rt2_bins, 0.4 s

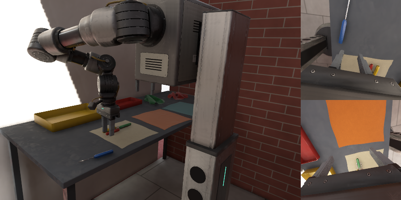R 428 -221 183, 0 0 -100, -100 0 0, 110. L 282 177 84, 0 -1 -100, 99 -12 0, 43. Base. Camera -392 718 448, 62 -75 -25, -76 -64 4

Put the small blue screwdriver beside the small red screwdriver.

0 128 128 128 128 128 128 0 102 153 111 129 127 121 155 128 128 128
